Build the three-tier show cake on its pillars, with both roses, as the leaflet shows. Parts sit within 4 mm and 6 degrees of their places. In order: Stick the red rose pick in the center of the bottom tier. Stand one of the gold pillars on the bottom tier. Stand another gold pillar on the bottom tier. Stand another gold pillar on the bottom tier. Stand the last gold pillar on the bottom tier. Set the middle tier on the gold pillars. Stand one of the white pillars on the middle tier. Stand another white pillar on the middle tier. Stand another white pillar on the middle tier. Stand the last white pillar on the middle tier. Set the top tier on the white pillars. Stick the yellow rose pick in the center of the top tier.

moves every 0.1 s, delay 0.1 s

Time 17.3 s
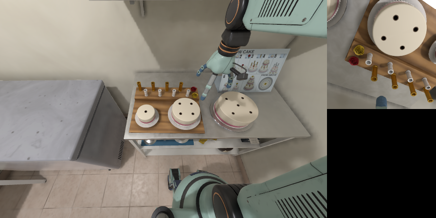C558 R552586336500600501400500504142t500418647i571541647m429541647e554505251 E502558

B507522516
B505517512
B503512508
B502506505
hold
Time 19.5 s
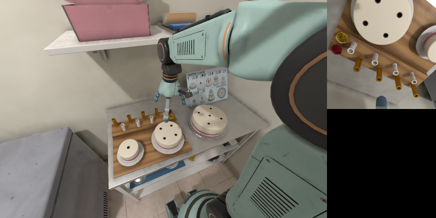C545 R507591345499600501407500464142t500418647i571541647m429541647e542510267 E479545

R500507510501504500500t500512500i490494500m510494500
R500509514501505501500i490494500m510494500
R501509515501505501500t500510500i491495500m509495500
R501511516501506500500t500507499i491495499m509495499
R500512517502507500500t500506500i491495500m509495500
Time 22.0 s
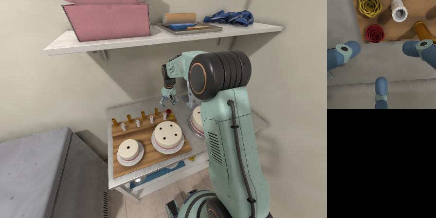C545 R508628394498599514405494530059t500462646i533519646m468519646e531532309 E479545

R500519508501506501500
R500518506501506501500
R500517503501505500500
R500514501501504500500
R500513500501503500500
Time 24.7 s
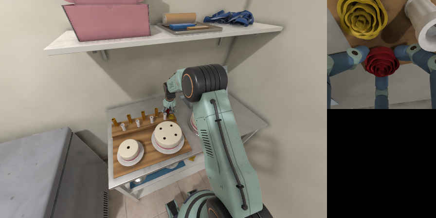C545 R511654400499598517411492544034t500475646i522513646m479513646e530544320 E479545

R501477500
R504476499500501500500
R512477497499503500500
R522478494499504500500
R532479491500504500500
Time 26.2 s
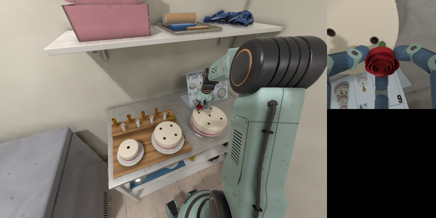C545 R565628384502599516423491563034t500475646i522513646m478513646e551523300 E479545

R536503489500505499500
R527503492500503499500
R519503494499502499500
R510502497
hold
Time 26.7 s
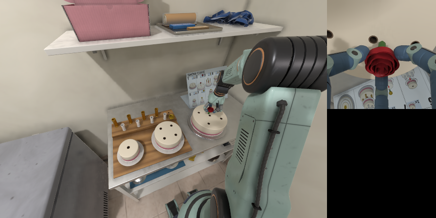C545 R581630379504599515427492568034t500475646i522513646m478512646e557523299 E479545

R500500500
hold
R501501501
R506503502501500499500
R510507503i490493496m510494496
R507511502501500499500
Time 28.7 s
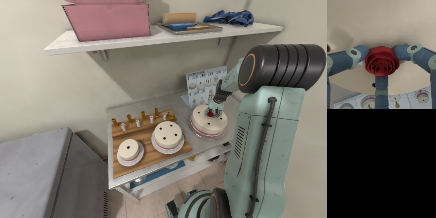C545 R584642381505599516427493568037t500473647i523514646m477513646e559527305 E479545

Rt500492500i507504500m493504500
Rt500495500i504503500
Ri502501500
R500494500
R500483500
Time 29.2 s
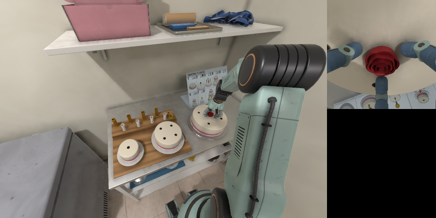C545 R584642381505599516427493568054t500465647i530518646m470518646e559527305 E479545

R497477500500499500500
R493478500500496500500
R484482502500493500500
R473485504500490501500
R463487504500486501500
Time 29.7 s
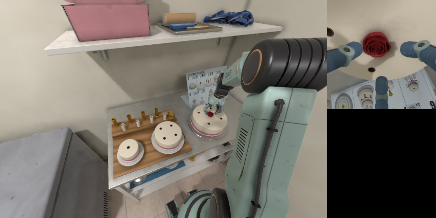C545 R581632381505598517423493564054t500465647i530517646m470518646e557523300 E479545

R454490505500484500500
R449492505500483500500
R448493506500482501500
R448495506500482501500
R448497505499482501500
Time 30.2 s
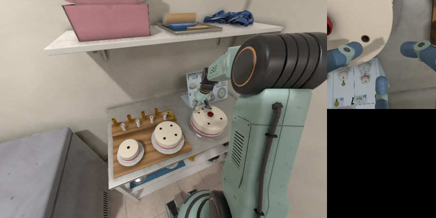C545 R556626383499598517408493538054t500465647i530517646m470518646e549521298 E479545

R447498505499482501500
R446500506500482501500
R447501506500482501500
R447503506500482501500
R447505506500482501500
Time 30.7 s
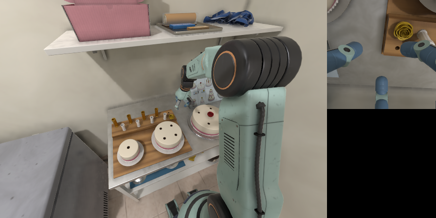C545 R529625386494599515401493508054t500465647i530517646m470518646e540524300 E479545

R447506506500483501500
R449507506500483501500
R453507506501484501500
R459507505501486501500
R465507504500488501500
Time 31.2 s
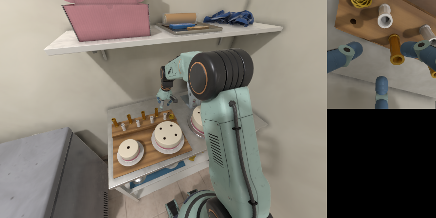C545 R497629389488599512404492472054t500465647i530517646m470518646e530531307 E479545

R474508503500491501500
R484509501500494501500
R493508500
R498504500500499500500
hold
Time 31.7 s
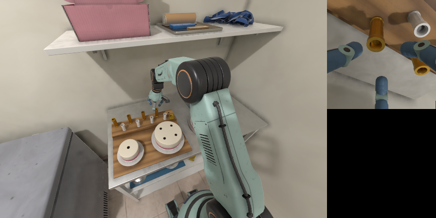C545 R485633390486599510410491458054t500465647i530517646m470518646e524536311 E479545

hold
R505506502t500505500i496498500m503498500
R509513504
R507519503t500505500
R503522501t500505500i496498500m503498500
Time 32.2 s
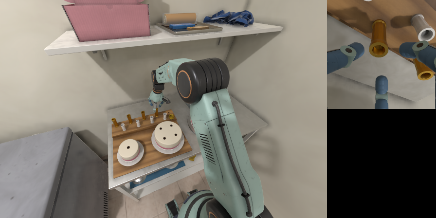C545 R487636391486599510410492458048t500469647i528516646m471517646e525537312 E479545

R501520500t500505500i496498500m503498500
R500517500t500505500m503498500
R500510500t500505500i496498500m503498500
Rt500505500i497498500m503498500
Rt500505500i497498500m503498500
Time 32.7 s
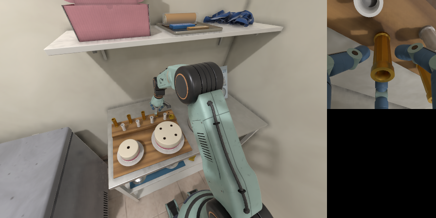C545 R487645392486599510410492458037t500476646i523514646m475514646e524541315 E479545

Rt500505500i496498500m503498500
Rt500505500i496498500m503498500
Rt500505500i496498500m503498500
Rt500505500i496498500m499501500
Rt500505500i496498500
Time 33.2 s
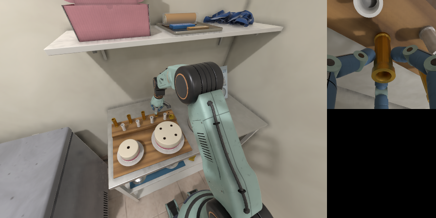C545 R487645392486599510410492458025t500483647i518511646m480512646e524541315 E479545

Rt500501500i500499500m500500501
Rt500503498i496497498m505497499
R500498500t500504497i494495496m508495497
R500490500
R500479500t500506498i492495497m506496498
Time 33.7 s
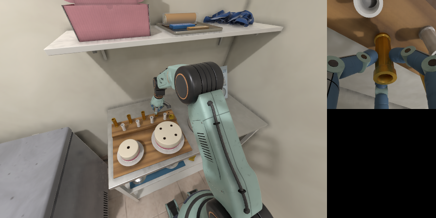C545 R487645392486599510410492458020t500486646i516510646m482510646e524541315 E479545

R502471500500503500500t500506498i492495497m506497498
R506468500500506500500
R517469501500510500500t500506497i492495496
R530472502500513500500
R541477503499515500500
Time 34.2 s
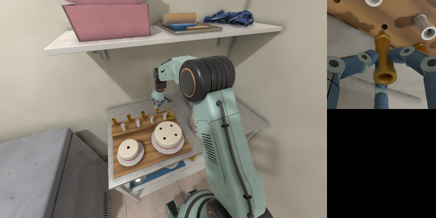C545 R491630392487598512406491466018t500487646i516509646m482510645e527534310 E479545

R549481503499517500500
R552486503499517499500
R553489503499517499500
R553492503499517499500m507497498
R554492504500517499500i492494496
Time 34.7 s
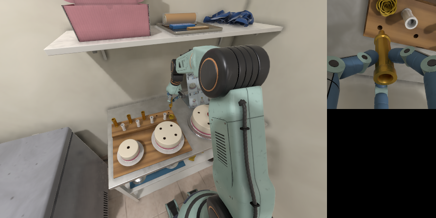C545 R517621393491599514400491497018t500487646i515509646m482510646e538528305 E479545

R554493504500517499500m507497497
R554495504499518500500
R553497504499517500500
R553498504499517499500
R554499503499517499500
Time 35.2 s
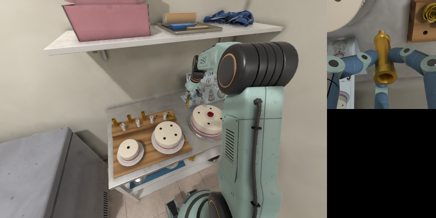C545 R547617396495599515405491529018t500487646i516509646m483510645e547526305 E479545

R554501503500517499500
R553502504500517499500
R552503504499517499500
R546504503499515499500
R538504503500512499500
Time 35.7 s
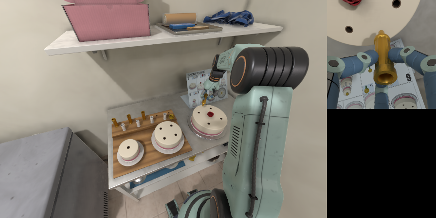C545 R577618398501599514419492558018t500487646i516509646m483510645e558530309 E479545

R529504502500510499500
R521504501500507499500
R511503501500504500500m505497498
hold
R500500500
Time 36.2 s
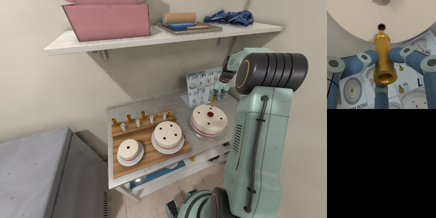C545 R591620399503599513430493571018t500487646i516509646m483510645e563533311 E479545

hold
R500501499
R500506498503500501500
R501511496506500502500
R501514496
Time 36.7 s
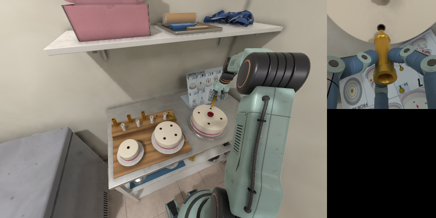C545 R592622398502599516430490571018t500487646i516509646m483510646e564533311 E479545

R501516498502500501500
R500517500
R500516500
R500514500
R500511500
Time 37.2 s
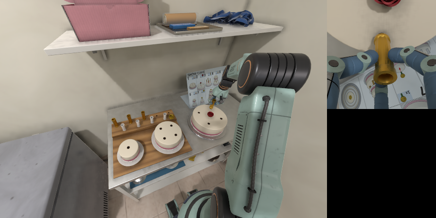C545 R592631397501598519430487570018t500487646i516509646m483510646e564533311 E479545

R500507500
hold
Ri490494495m506498498
hold
Rt501504498i493496496m504498498
Rt500501499i498498499m501499499
Rt500499500i501500500m499500500
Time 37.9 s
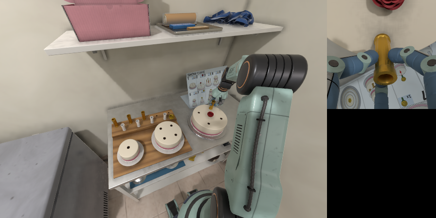C545 R592633398501598519430487570018t500487646i515509646m483510646e565534312 E479545

Rt500497500i503501500m497502500
Rt500495500i505502500m496503500
Rt500482500i512507500m488508500
Rt500485501i509506501m491506501
Rm496503501
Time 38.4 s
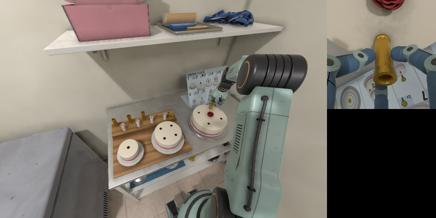C545 R592633398501598519430487570030t500480646i521512646m478513646e565534312 E479545

Rt500497500i502501500
Rm501499500
R500498500
R500487500
R499475500
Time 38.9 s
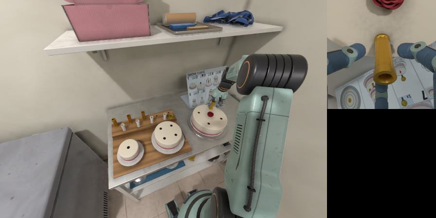C545 R592632397501598519430487570046t500469646i527515646m473516646e565534312 E479545

R496472499500497500500
R491476499500495500500
R480482498500492500500
R468485497500490499500
R457491495500488499500
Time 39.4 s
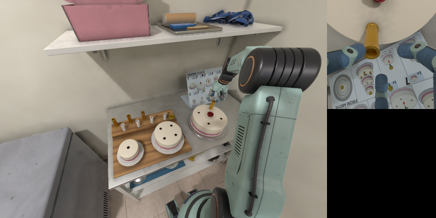C545 R585619397500598520424487563046t500469646i527515646m473515646e561529307 E479545

R451495494500487500500
R449498494500486500500
R449500494500486500500
R447501494499486500500
R448501494499486500500
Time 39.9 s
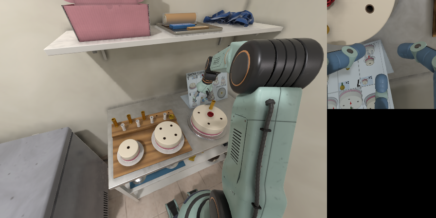C545 R558617393496598519410488542046t500469646i527515646m473515646e552524302 E479545

R449502495500486500500
R448503495500485500500
R448504494500485500500
R449505494500486500500
R449505494500486500500
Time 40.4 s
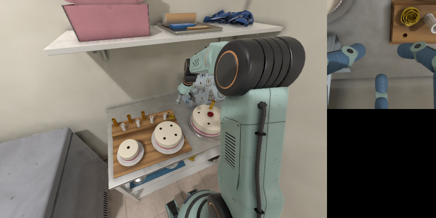C545 R529619390492598517402490516046t500469646i527515646m473515646e543523300 E479545

R449506495500486500500
R449507495500486500500
R448507495500486501500
R449508494500486501500
R449509494500486500500
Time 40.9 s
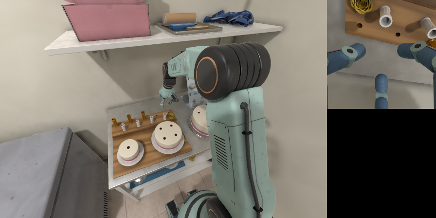C545 R500623387489598515401490489046t500469646i527515646m473515646e533526302 E479545

R450510494500486500500
R449510495500486500500
R452510495500487500500
R456510495500488500500
R464509496500489500500
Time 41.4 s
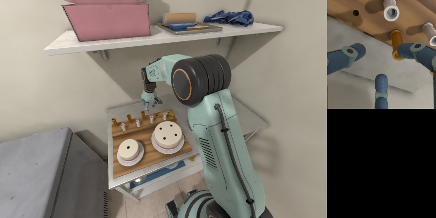C545 R473628384487598511407492464046t500469646i527515646m473515646e521533306 E479545

R472508497500491501500
R481509498500495501500
R489510499500497500500
R495506500
hold
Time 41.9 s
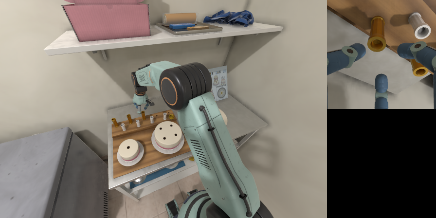C545 R461633382486599509412492453046t500469646i527515646m473515646e514539309 E479545

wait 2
R500500500
R503503501t500504500i496498500m504498500
R508509502
R509515503t500504500i496498500
R504520502t500504500i496498500m504498500
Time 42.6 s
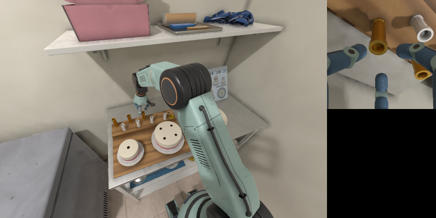C545 R463635383486599509412492454041t500472646i525514646m475514646e515539310 E479545

R501521500t500504500i496498500m504498500
R500519499t500504500i496498500m504498500
R500514500t500504500i496498500m504498500
Rt500504500i496498500m504498500
Rt500504500i496497500m504498500
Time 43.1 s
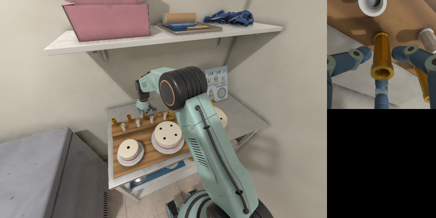C545 R464644383486599509412492454030t500477646i520512646m480512646e514543312 E479545

Rt500504500i496497500m504497500
Rt500504500i496497500m504497500
R500500500t500504500i496498500m504497500
Rt500502499i497498498m503498498
Rt500505498i492496496m507496496
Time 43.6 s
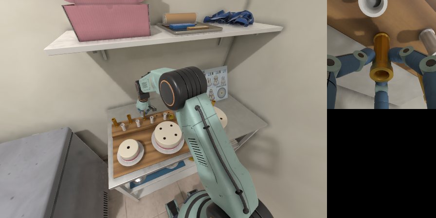C545 R464645383486599509412492454020t500482647i516509647m484509647e513543312 E479545

Rt500508496i488493493m512493493
R500495500t500509495i488493493
R500485500m512494494
R500476500500501500500
R501470500500503500500
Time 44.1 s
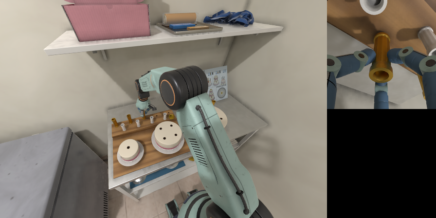C545 R464642383486599509412492454018t500483646i514508646m485508646e514542311 E479545

R505465500500506500500
R512461499500509500500
R522462498500512500500
R533467497499513500500
R542475497499513500500
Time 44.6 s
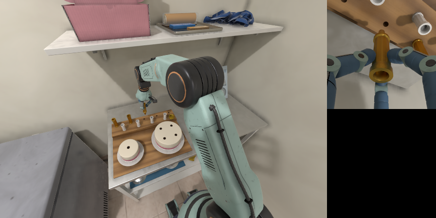C545 R469623383487598512406491466017t500483646i514508646m485508646e519533305 E479545

R548484496499513499500
R550489496499514499500
R550491496499514500500
R551492496500514500500
R552492496500513499500
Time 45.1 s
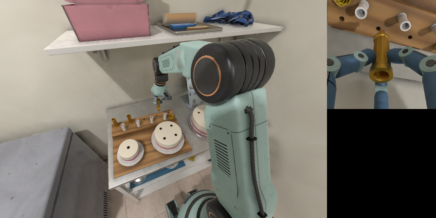C545 R495614381489599513401491491017t500483646i514508646m485508646e532523297 E479545

R552493496499513499500
R551494496499514499500
R551494496499514499500
R551495496499513499500
R551496497499514499500
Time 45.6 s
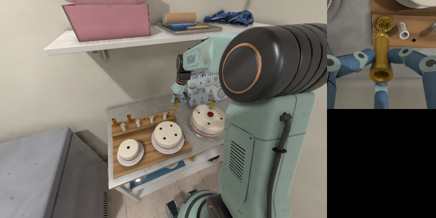C545 R524610379493599515402491517017t500483646i514508646m485508646e541517289 E479545

R551497497500514499500
R552497496500514499500
R552498496499513499500
R552500496499513499500
R551502496500514499500
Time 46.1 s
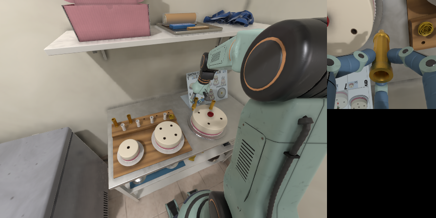C545 R550608377497599515409491540017t500483646i514508646m485508646e548516287 E479545

R551503496500514499500
R551505496499514499500
R551507497499514499500t500508497i490493495m512495494
R550510497500513500500
R547512497500513500500
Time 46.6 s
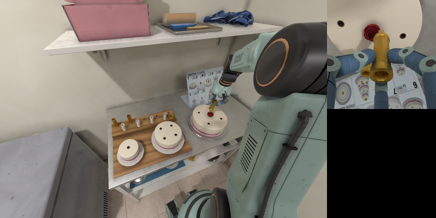C545 R581611375502599514424492564017t500483646i514508646m485508646e555517289 E479545

R541513497500512499500
R531515497499509499500
R520517498499507499500
R511513500500505499500
R504506500
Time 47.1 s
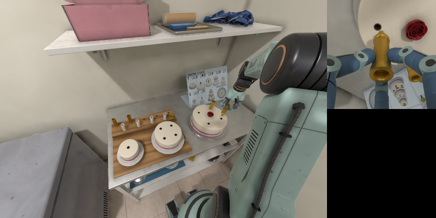C545 R601618373504599512438493578018t500483646i515508646m486509646e563521295 E479545

hold
hold
Ri488493494
R500503500
R501509500
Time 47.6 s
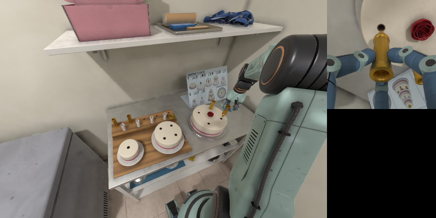C545 R602620373505599513439493579018t500483646i515508646m486509646e563521296 E479545

R501513500499500500500
R500515500
R499516500
R500516500
R500514500
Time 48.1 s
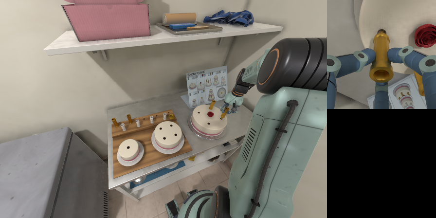C545 R602627373505599512439494579018t500483646i515508646m486509646e564523298 E479545

R500512500
R500509500
Rt500509496m510494495
hold
hold
